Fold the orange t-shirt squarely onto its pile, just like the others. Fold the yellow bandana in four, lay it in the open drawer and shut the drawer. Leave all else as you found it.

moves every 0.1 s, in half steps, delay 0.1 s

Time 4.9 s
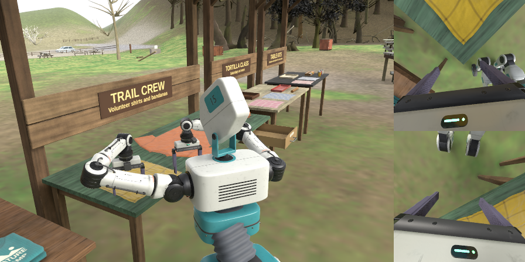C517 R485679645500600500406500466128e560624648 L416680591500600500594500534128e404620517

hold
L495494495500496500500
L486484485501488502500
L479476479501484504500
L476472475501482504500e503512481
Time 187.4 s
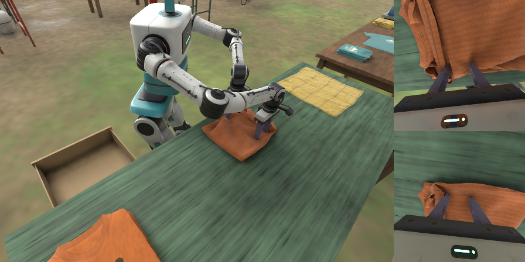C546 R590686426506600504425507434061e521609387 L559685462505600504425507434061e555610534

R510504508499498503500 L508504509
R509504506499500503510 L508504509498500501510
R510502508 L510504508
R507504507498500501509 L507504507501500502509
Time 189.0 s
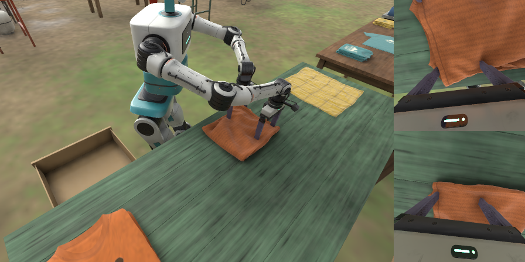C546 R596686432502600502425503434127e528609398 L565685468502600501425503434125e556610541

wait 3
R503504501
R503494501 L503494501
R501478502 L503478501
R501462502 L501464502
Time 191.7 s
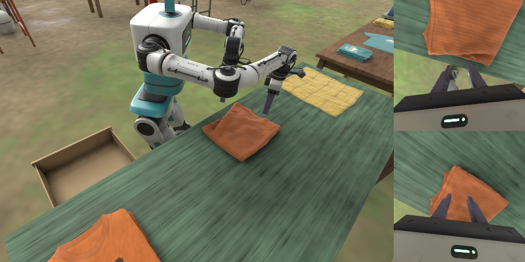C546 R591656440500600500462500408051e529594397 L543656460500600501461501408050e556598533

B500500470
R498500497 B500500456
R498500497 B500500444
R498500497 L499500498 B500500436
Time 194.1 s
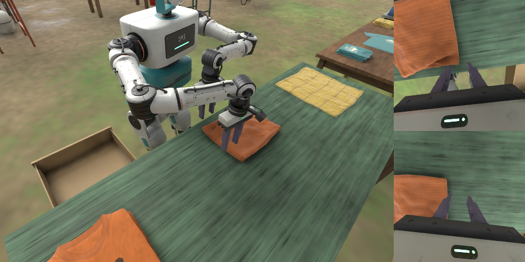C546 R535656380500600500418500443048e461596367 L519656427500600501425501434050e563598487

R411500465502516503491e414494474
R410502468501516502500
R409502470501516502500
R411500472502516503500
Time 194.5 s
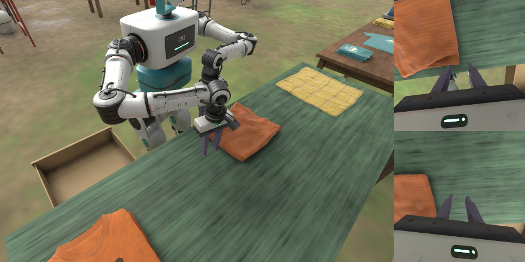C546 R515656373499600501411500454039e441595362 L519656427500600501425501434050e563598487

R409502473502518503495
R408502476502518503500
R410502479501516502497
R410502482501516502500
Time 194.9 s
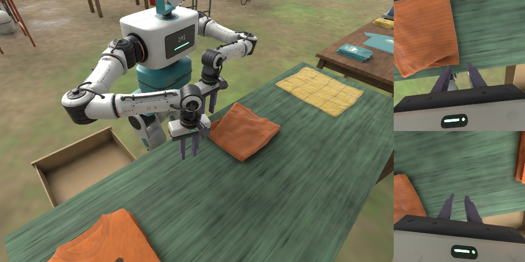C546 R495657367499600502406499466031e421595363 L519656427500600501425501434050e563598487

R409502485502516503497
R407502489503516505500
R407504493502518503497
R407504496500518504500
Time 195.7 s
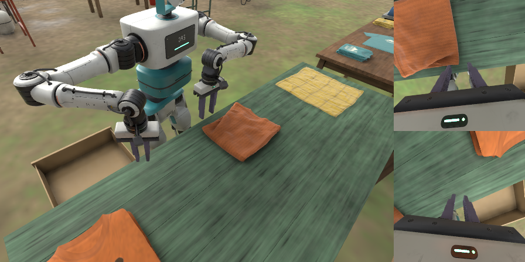C546 R453658364495600506400495492020e384592380 L519656427500600501425501434050e563598487

R402506499503516505497
R403506501503516505500e443494563
R401506502502518506497
R401508502503518508500
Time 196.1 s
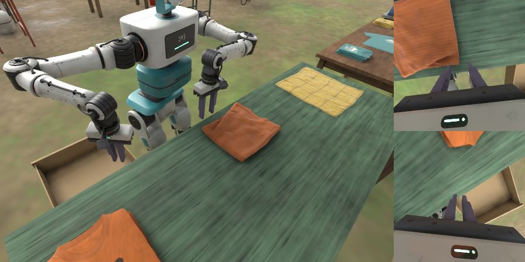C546 R431659364493599509400492505014e370590395 L519656427500600501425501434050e563598487

R401508502503518508497
R405508500503518508500
R406508501504518507500
R407508503503518508500e479496549
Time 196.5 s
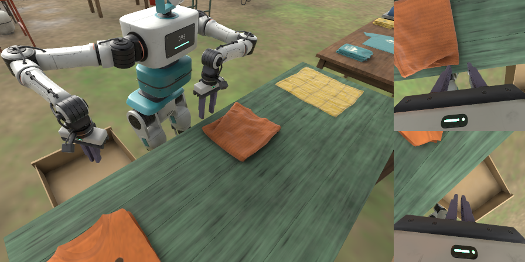C546 R409661364489599513403487518011e363586408 L519656427500600501425501434050e563598487

R410508504503518508497
R412510504503518508500
R413510506501518509500
R415510512502518511500e492496532
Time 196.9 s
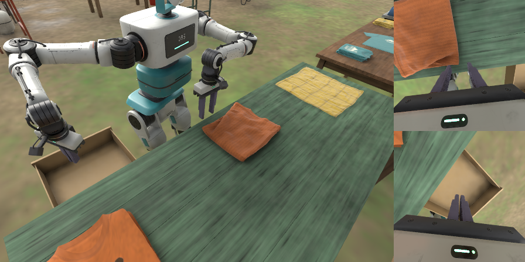C546 R389663366486598516407481532005e360585418 L519656427500600501425501434050e563598487

R418512520504518509500
R420514530501518509500
R420516542501518509500
R422516555502518511500e493492555
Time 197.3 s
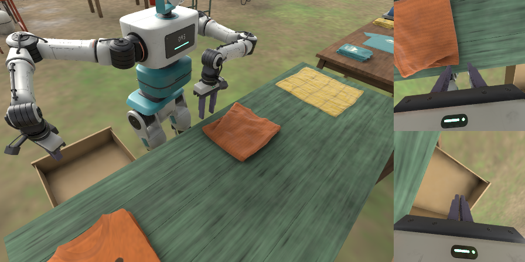C546 R371667372482596520414475544005e358583427 L519656427500600501425501434050e563598487

R425518560502518511500e493498559
R438518555500514507500e500476548
R450516549502512506500e515420512
R457514544502510506500e530390483
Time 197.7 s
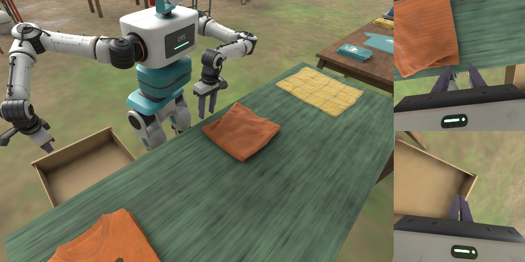C546 R357671385479595524421469553005e359575436 L519656427500600501425501434050e563598487

R450518551500512507500e537396476
R440524562500514507500e534422478
R435528566500516507500e525450479
R438534562499516506500e520468473
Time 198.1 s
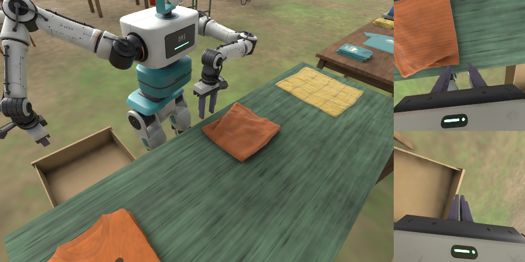C546 R344676398476593527429465561005e366558431 L519656427500600501425501434050e563598487

R440542562499514506500e516482461
R440550565499512506500e510500453
R451560553499508506500e502520448
R470568534498506504500e492538455
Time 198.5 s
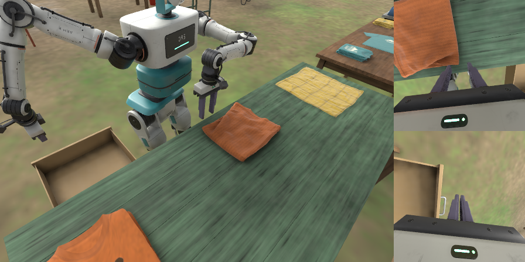C546 R331687411475593528437463568005e368558421 L519656427500600501425501434050e563598487

R489570512e487550461
R501570497e489554462
R508556490e493546471
R508536490e495532484
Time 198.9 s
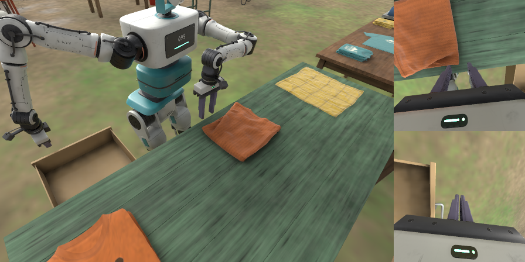C546 R331702412476593528438463569005e365569413 L519656427500600501425501434050e563598487

R506518494e497516495
Re499506498
hold
hold
R507500493
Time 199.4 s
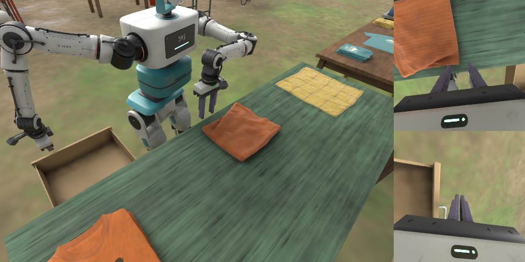C546 R331704411475593528438463569005e365571413 L519656427500600501425501434050e563598487

R513500487
R517500482
R518500479
R521500477
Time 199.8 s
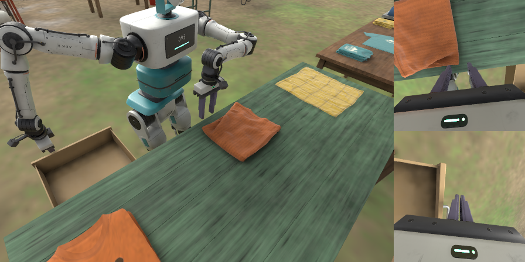C546 R334704408475593528438463569005e366571410 L519656427500600501425501434050e563598487

R523500476
R524500475
R525500472
R532502465
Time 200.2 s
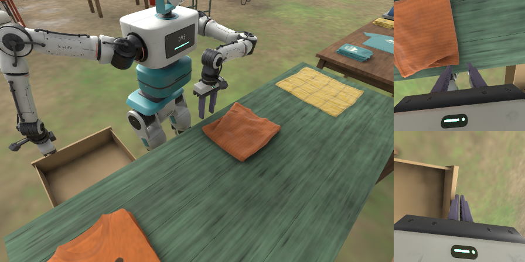C546 R338704404474592529438462569004e367571407 L519656427500600501425501434050e563598487

R540502455
R542502451
R542502451
R543502453
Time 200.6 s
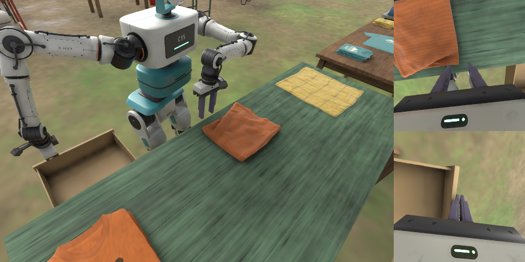C546 R344704397474592529438461569004e369571403 L519656427500600501425501434050e563598487

R542502454
R543502453
R544502450
R544502450
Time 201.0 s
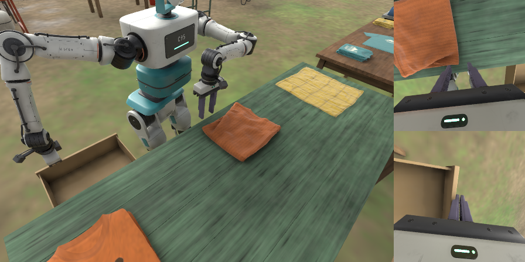C546 R351704390474592529438461569004e371573399 L519656427500600501425501434050e563598487

R544502450
R544502450
R544502450
R543502453
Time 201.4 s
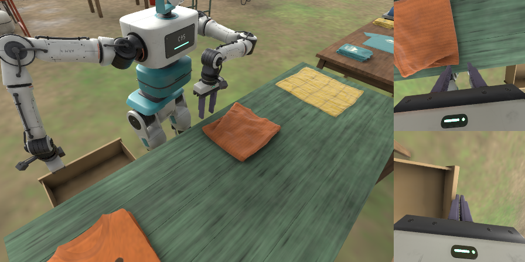C546 R358704382474592529439461569004e373575396 L519656427500600501425501434050e563598487

R542502454
R542502454
R542502454
R540502455
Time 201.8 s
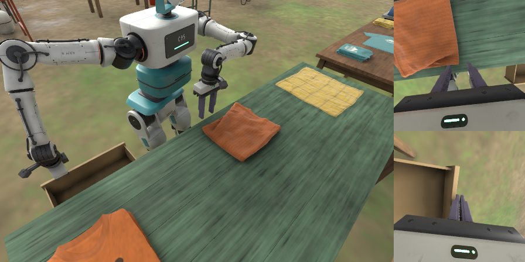C546 R364704375474592529438461569004e374577392 L519656427500600501425501434050e563598487

R538502456
R538502459
R536502460
R534502461
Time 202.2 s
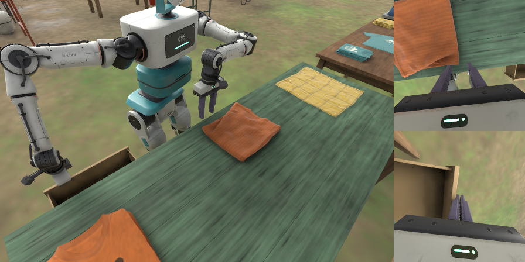C546 R370704369474592529439461569004e376580389 L519656427500600501425501434050e563598487

R532502465
R530502466
R528502470
R521502477
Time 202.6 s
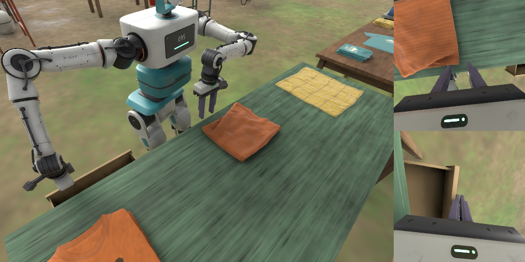C546 R374704364474592529438461569004e378582387 L519656427500600501425501434050e563598487

hold
hold
hold
R508492490
R504480495498498497500e486488519
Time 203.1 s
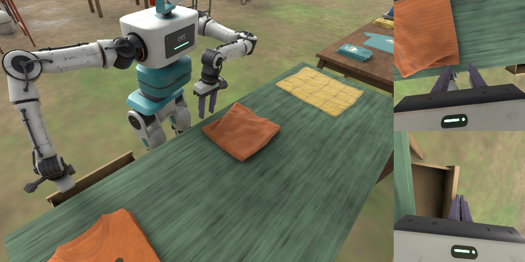C546 R374704364474592529438461569004e378582388 L519656427500600501425501434050e563598487

R497456502e475476535
R488438515496496498500
R488428522497494495500
R500420519497490492504
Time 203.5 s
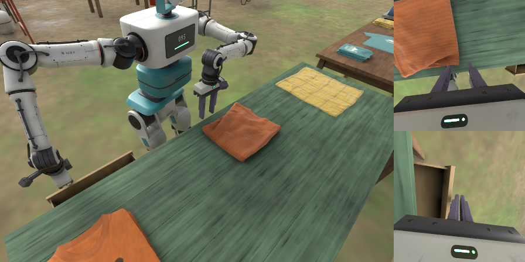C546 R373693365476593526436464568005e372574397 L519656427500600501425501434050e563598487

R523414514499484491500
R543412511498480489500
R559418507499476487500
R572430504497474485503
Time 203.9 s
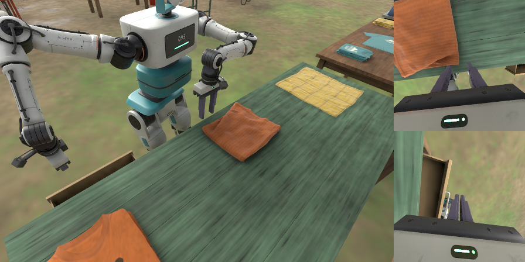C546 R379674368480596521425471560008e368564410 L519656427500600501425501434050e563598487

R578452502497474485500
R578472502499474487500 L502500499500502500500
R578484499500476488500 L504502500500504500500
R581490496500478488504e500518481 L508502497500504500500
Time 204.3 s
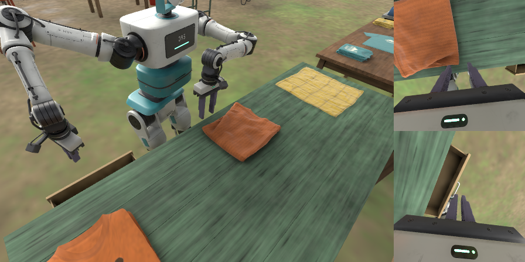C546 R396664369485598515412480543011e368563412 L519656427500600501424501435050e563598487

R586492492498482489500 L511504498500504500500
R590492492496484491500 L514506496500506500500
R592492491497484492500 L517506496500508500500
R595494489497486492505 L519506497500508500497
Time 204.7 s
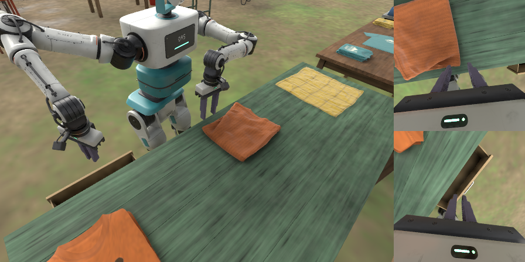C546 R415662367490599511406487530015e370568404 L522657426500600501422501438050e563598488

R598494489497488492500 L523508495500508500500
R599494491498488494500 L523508495500510500500
R601496490497488495500 L523508495498510501500
R602498489498490497504 L525510494498510501500
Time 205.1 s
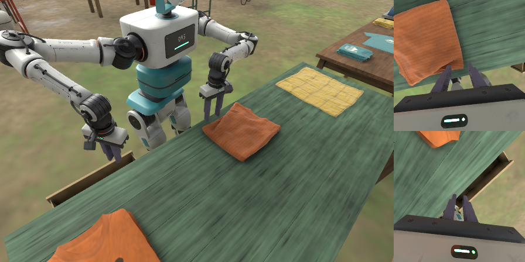C546 R437661365494599509403492521020e377576389 L526659425500600501417501444047e565599490

R601498490498492497500 L525510494500510500500
R600498493498492497500 L523508495500510500500
R598498494496492498500 L521508496500510500500
R599498495496492498505 L523508495500510500500
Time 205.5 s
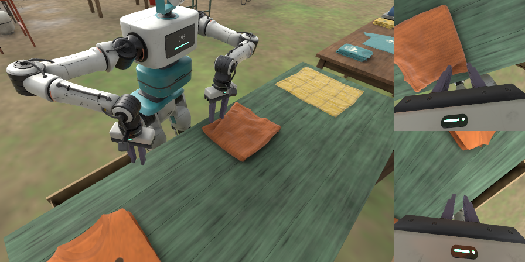C546 R460660363495600507401494514024e392592374 L532661424500600501413500450047e566600491

R597500499498492497500 L520506494499510498500
R594500501498492497500e587550465 L517506494499510498500
R593502504496490498500 L517506496500510500500
R593502504496490498503 L517506496500510500500
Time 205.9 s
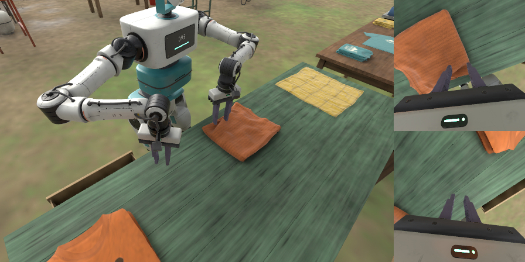C546 R481660363496600505400496508029e412605366 L536662423500600500410500457047e566600492

R593504507498492497500 L518506495500508500500
R593504507498492497500 L518506495500508500500
R591504508498490497500 L517506496500508500500
R592506510498490497504 L518506498500508500497
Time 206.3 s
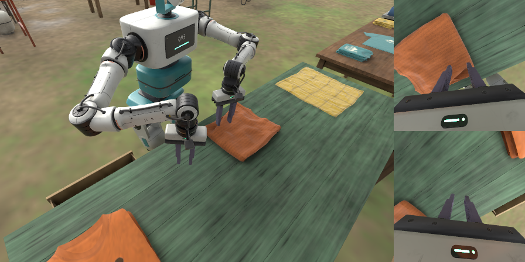C546 R502661364498600503400497501032e433611364 L540664422500600501407500464047e566601492

R593508511499490498500e586498504 L517506496500508500500
R591508512499490498500e583486506 L517506496500506500500
R591506512498492497500 L517506496500506500500
R592508514498492497504 L517506496500508500500
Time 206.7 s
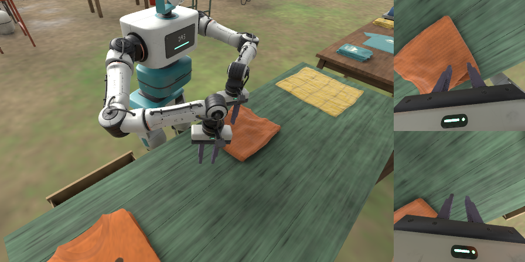C546 R522662367498600503400498494036e452610366 L544665421500600501405500469044e567601492

R592510514498490497500 L516506495500508500500
R592512517498490497500 L517506496497506499500
R592512517498490497500 L515506497497506499500
R590512518498490497503 L515506497500508500500
